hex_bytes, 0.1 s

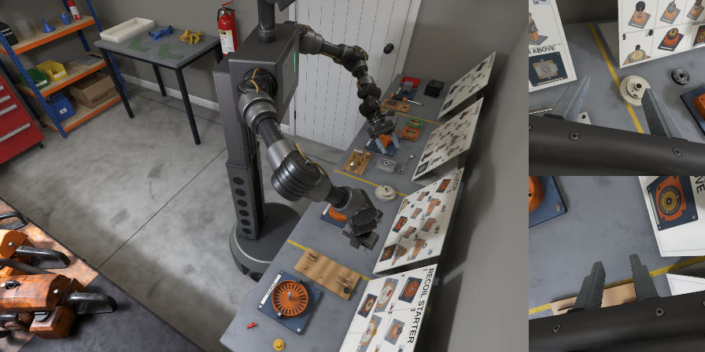R 286 995 621, 18 96 21, 77 0 -63, 32. L 506 927 1065, 37 57 -73, -90 0 -44, 66. Base. Camera 1100, -4 71 71, 100 6 0

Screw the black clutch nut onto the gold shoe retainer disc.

6D083A7FB81A76A790B58801805800800800800655800800800
